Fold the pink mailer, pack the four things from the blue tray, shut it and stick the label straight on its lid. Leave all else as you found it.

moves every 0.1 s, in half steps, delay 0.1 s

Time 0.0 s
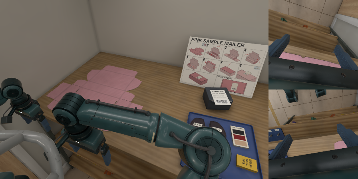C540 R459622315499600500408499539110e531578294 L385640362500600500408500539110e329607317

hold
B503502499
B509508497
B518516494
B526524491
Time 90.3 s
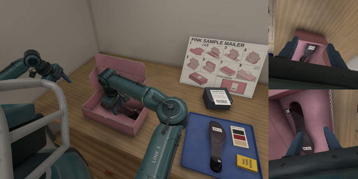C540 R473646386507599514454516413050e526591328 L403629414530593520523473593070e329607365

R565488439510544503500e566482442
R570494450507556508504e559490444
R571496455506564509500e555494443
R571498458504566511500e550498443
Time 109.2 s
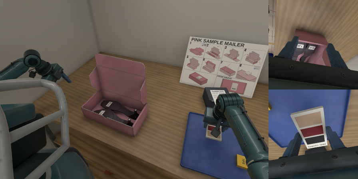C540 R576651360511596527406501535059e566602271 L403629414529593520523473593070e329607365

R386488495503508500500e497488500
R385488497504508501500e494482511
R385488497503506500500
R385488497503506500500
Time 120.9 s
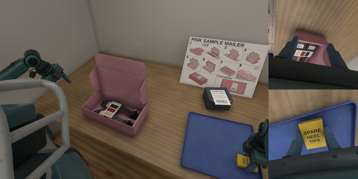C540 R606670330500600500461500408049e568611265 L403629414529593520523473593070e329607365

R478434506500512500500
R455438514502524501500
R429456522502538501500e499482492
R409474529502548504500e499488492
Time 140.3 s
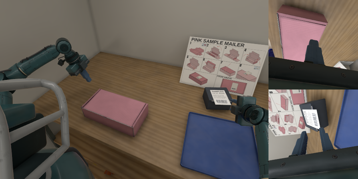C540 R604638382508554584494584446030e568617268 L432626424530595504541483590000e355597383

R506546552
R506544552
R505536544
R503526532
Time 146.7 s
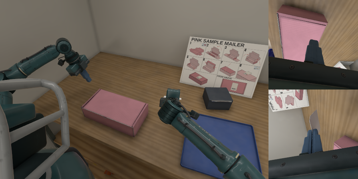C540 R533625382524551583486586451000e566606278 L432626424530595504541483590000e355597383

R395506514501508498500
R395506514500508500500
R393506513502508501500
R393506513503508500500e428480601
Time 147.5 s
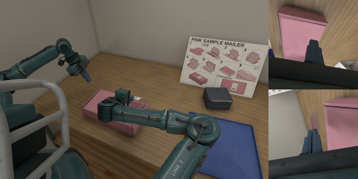C540 R487628389534548581481587455000e540599321 L432626424530595504541483590000e355597383

R399506512501508498500e393484557
R404506511500506500500e399470539
R428504509502504501500e420466520
R454502505e445468507
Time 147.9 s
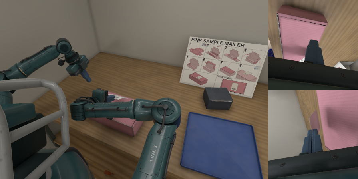C540 R465629391539547579479588457000e517595334 L432626424530595504540483590000e355597383

R479500502
R493500500500500500500
hold
R502500501
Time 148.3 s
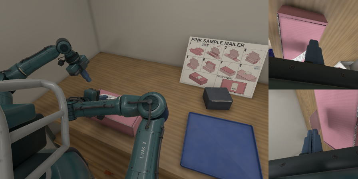C540 R459629392540547579479588458000e510591335 L432626424530595504541483590000e355597383

R502500501
R503506502
R505516504
R507528508
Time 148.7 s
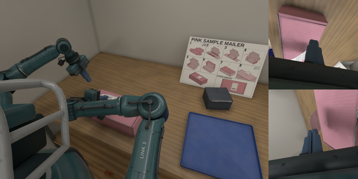C540 R459629392540547579479588458000e510591335 L432626424530595504541483590000e355597383

R508536509 L503500500
R508538506501500498500 L516504495
R504538501503500500500 L534508488500500503500
R500536497504500498500 L560516477500500507500e542486514
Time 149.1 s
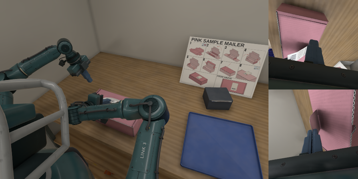C540 R461638394540546579479589459000e511595336 L434627423530595504540483590000e356597383

R498534493505500496500 L583520469501500508500e561480518
R498532493505500496500 L596522464503502510500e576482519
R496530492507500498500 L597526463503502510500e584486518
R496526495507500498500 L591526465503500510500e580490512
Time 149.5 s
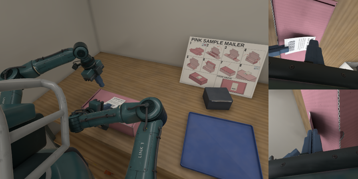C540 R460645393541542581481591462000e509599337 L453631416524597505542485589000e368594387

R498520496505500496500 L577526470501500508500e576494509
R500514497504500498500 L553526482e551500505
R498510499504500498500 L529528491
L511528496500500500500
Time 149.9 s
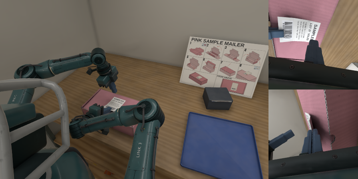C540 R460649392542538582483592466000e507601338 L467637411519598506543486589000e384593389

R500502500 L502530497
L500534500
L500536500
L498538499
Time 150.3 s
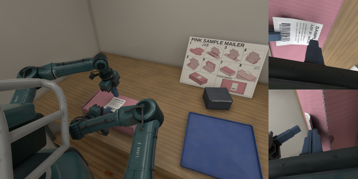C540 R460649392542537583483593467000e506602339 L468644411518598506543486589000e385595390

L498536499
L500532500
L500528500
L500520500
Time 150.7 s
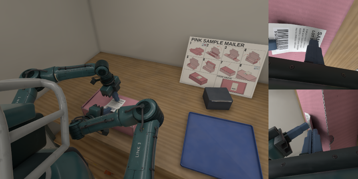C540 R460649392542537583483593467000e506602339 L468651410519598506543486589000e384599391

L499514502
hold
hold
R500500500500500500510
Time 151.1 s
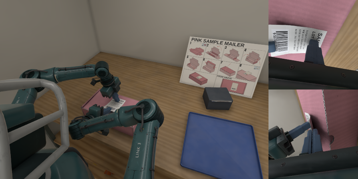C540 R460649392542537583483593467000e507602339 L468652410519598506543486589000e384600391

R500500500500500500507
hold
hold
R498498499500500500507
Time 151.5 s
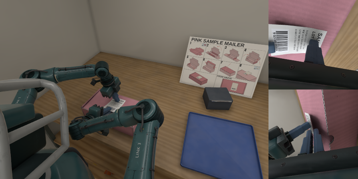C540 R460649392542537583483593467004e507602339 L468652410519598506543486589000e384600391

R498494493
R494490485499500502511
R492488477496500502500
R498482466490500503508e506472492
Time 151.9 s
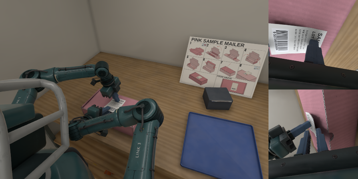C540 R459647389542538583482593467015e506601339 L468652410519598506543486589000e384600391

R510474453481500508500e520446480 Le503496500
R527468440472500514512e542424464
R540464430463500520500e569430451
R551464431459500522516e589460447 L497508498
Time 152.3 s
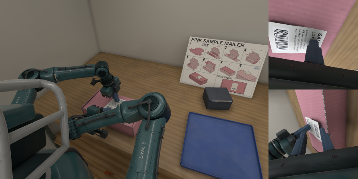C540 R462641377538553576476585452035e511591334 L468652410519598506543486589000e384599391

R561466441460500520500 L494494491
R570470453466502515517 L486488475
R577474463473502513500 L478486456
R584476470476500512517 L477496458
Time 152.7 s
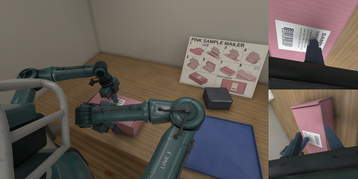C540 R476634365529576558466565433061e531586322 L466651407519598506543486589000e383598391

R586478474477500510500 L488510476
R582478476477500510516 L496518492
R578478476480502510500 L500518497
R566482479484502508508 L500512500
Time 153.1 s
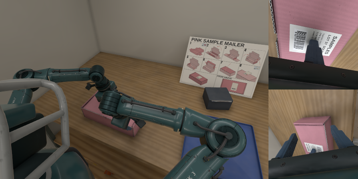C540 R494629360522587545461550423085e549589307 L463652402519598506543486589000e379598390

R547488487486500505500
R526494495 L498504496
R511498498 L494488491
L488478476
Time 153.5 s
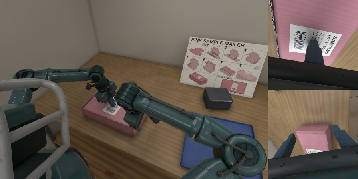C540 R502627357519590538459543419090e555592298 L463652402519598507543486589000e378599390

L479478457
L478498459e478490493
L486518475
L496526489
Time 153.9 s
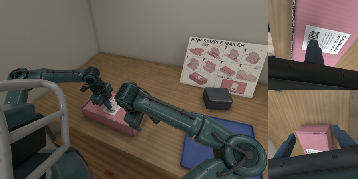C540 R502626357519590538459543419090e555592298 L459650394519598507543486589000e374597389

R500500500499500502500 L500522497
L500512500
hold
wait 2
L500492500
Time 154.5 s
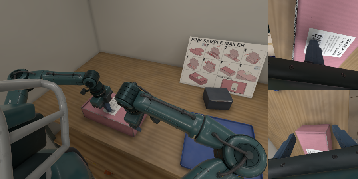C540 R502626357519591538459542419090e555592298 L459653394519598507543486589000e374598389

L497474500499500502510
L489452504500500500508
L476442509503500500518
L459448515
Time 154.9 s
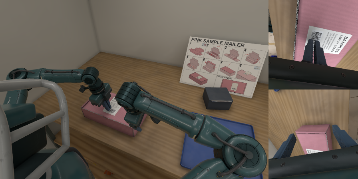C540 R503626357519591538459542419090e555592298 L458647394518598506543486589006e373596389

L446462519503500500522e450488483
L437472521503500502500
L434474521503500502519
L433476523504500501500
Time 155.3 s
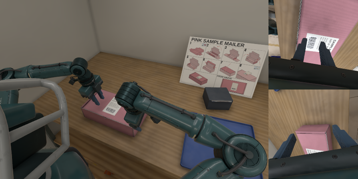C540 R502626357519591538459542419090e555592298 L447638398518598508543484589032e363594385

L433476523504500501519
L432476521
L433476523503500502519
L433476523e455506474
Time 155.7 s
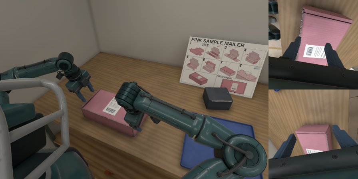C540 R502626357519591538459542419090e555592298 L432633402518598511543482588059e351596381

L433476523504498501517e456508472
L437476521e462508474
L441480519503500502508
L454484515
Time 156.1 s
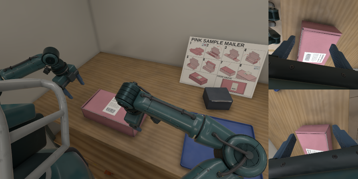C540 R502626357519591538459542419090e555592298 L418627407518597514542480588085e342598375

L470490510
L486494505
hold
hold
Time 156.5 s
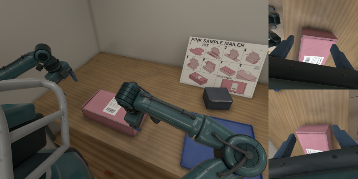C540 R502626357519591538459542419090e555592298 L411625409517598514543480588090e338599372

L500502500501500498500
hold
L500500500
hold
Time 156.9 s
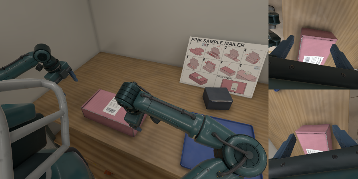C540 R502626357519591538459542419090e555592298 L411625409517597515543479588090e338599372

hold
L502500501
hold
hold
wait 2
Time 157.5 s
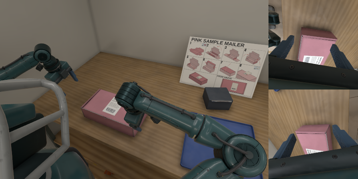C540 R502626357519591538459542419090e555592298 L411625409517597515543479588090e338599372

hold
hold
hold
hold
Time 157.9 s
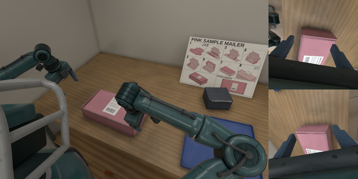C540 R502626357519591538459542419090e555592298 L411625409517597515543479588090e338599372

hold
hold
hold
hold
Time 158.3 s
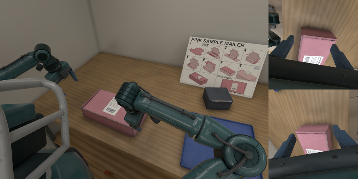C540 R502626357519591538459542419090e555592298 L411625409517597515543479588090e338599372

done
